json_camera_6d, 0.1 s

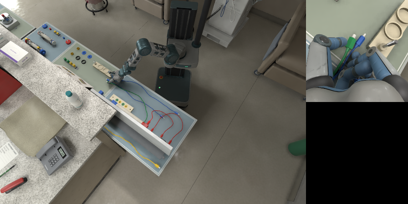R -384 -208 1686, -63 24 74, 52 -57 63, 22, tips 0 -45 157, -17 0 125, 0 -4 145, 23 0 95. Base. Camera 2247, -3 -41 -91
{"arm": {"position": [-0.384, -0.208, 1.686], "rotation": [-0.575, -0.785, -0.230, 0.523, -0.569, 0.635], "gripper": 0.022, "thumb": [0.000, -0.045, 0.157], "index": [-0.017, 0.000, 0.125], "middle": [0.000, -0.004, 0.145], "ring": [0.023, 0.000, 0.095]}, "base": [0.000, 0.000, 0.000]}

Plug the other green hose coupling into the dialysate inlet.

{"arm": {"position": [-0.395, -0.206, 1.699], "rotation": [-0.590, -0.772, -0.236, 0.502, -0.580, 0.641], "gripper": 0.007, "thumb": [0.000, -0.046, 0.157], "index": [-0.020, 0.000, 0.121], "middle": [0.000, -0.009, 0.141], "ring": [0.023, 0.000, 0.099]}, "base": [0.000, 0.000, 0.000]}
